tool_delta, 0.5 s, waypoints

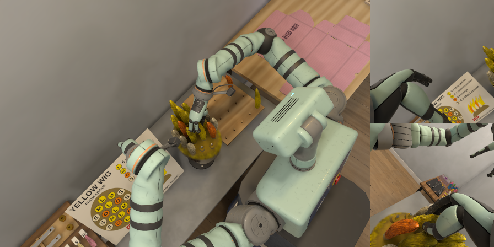R -62 926 406, 0 99 -12, -56 -10 -82, 12, tips 13 29 103, 20 53 105, 5 54 104. L -216 762 252, 0 100 0, 79 0 -61, 81, tips 13 10 103, 18 -89 104, 3 -90 105. Base. Camera 1302, -11 91 41, 99 12 0

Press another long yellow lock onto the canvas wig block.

R500501495501501500489t503522491i498488496m499487495 L499499500500500500500 B500500500
